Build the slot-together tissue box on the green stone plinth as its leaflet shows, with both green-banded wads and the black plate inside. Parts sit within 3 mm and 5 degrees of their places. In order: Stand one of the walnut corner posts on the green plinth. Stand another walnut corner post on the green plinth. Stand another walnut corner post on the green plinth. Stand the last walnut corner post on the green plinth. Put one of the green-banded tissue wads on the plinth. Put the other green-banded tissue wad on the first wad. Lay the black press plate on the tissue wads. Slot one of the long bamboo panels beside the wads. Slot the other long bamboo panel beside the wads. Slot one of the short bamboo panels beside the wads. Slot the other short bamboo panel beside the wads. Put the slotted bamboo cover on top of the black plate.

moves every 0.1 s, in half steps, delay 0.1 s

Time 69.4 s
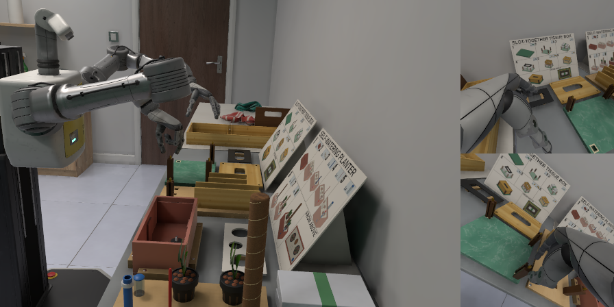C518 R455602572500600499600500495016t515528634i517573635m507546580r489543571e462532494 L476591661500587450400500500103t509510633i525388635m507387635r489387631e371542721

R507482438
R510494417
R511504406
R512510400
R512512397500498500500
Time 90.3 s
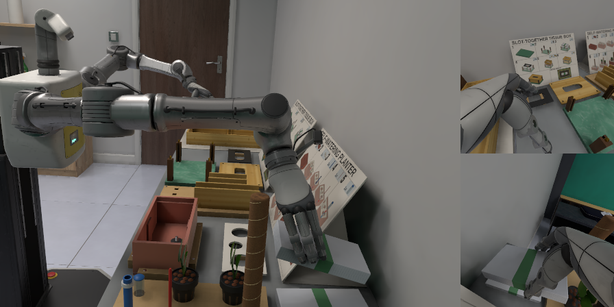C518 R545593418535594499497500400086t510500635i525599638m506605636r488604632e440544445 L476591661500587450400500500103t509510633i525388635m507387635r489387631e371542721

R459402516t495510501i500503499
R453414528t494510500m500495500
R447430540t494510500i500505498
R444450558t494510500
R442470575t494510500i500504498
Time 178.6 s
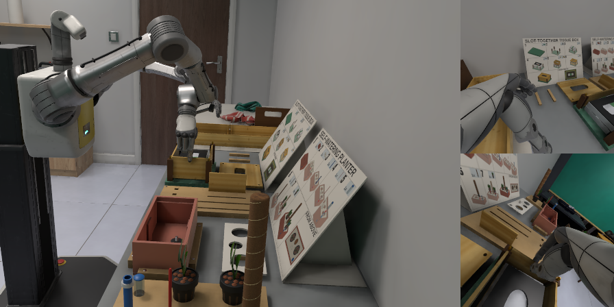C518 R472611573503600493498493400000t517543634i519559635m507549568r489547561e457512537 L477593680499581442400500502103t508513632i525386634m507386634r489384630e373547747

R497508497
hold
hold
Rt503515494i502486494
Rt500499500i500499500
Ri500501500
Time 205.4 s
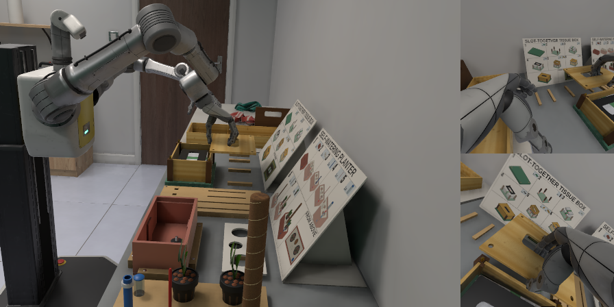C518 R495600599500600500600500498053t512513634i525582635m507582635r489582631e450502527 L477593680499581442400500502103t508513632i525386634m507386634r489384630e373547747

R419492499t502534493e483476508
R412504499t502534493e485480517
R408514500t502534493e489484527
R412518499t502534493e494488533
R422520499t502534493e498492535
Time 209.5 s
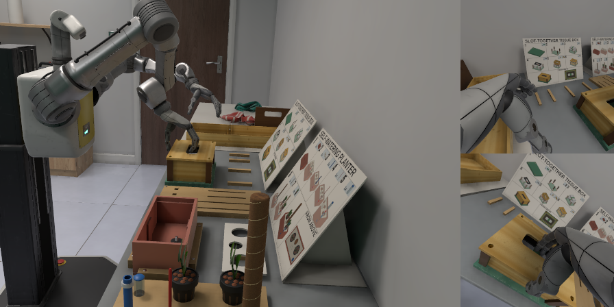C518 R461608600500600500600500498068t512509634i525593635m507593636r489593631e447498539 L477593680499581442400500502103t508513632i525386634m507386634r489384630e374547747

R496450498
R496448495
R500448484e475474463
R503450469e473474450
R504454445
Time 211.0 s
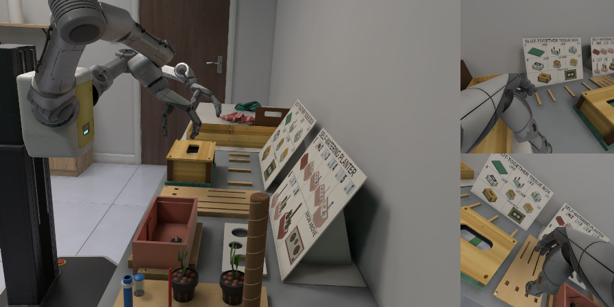C518 R466583550500600501600500498068t512509634i525593635m507593636r489593631e415501472 L477593680499581442400501502103t508513632i525386634m507386634r489384630e373547747

R503494459
R501494479
hold
hold
hold
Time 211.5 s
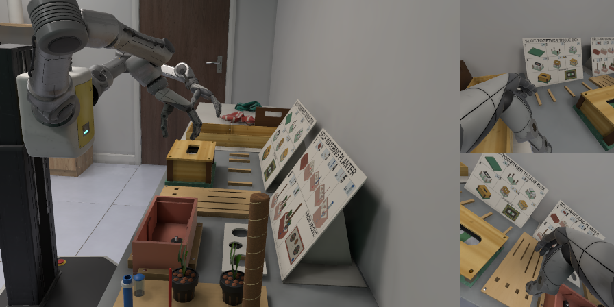C518 R466582545500600500600500498068t512509634i525593635m507593636r489593631e410505467 L477593680499581442400500502103t508513632i525386634m507386634r489384630e374547747

hold
hold
hold
R499500498
hold
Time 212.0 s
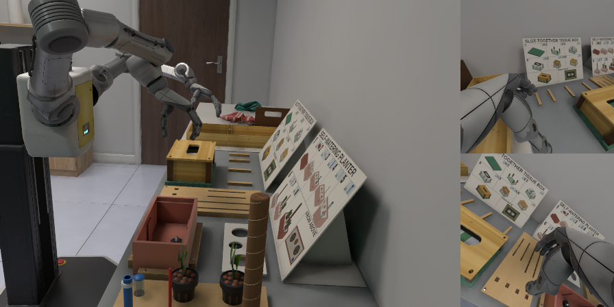C518 R466582545500600500600500498068t512509634i525593635m507593636r489593631e411505467 L477593680499581442400500502103t508513632i525386634m507386634r489384630e374547747

hold
hold
hold
hold
hold
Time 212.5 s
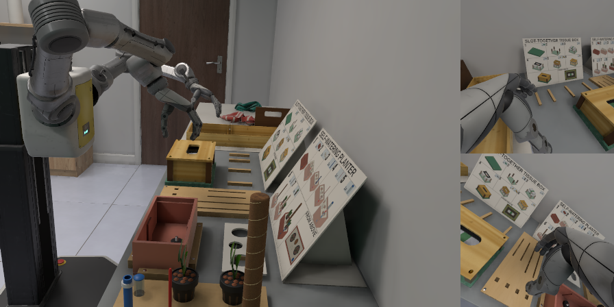C518 R466582545500600500600500498068t512509634i525593635m507593636r489593631e411505467 L477593680499581442400500502103t508513632i525386634m507386634r489384630e374547747

done
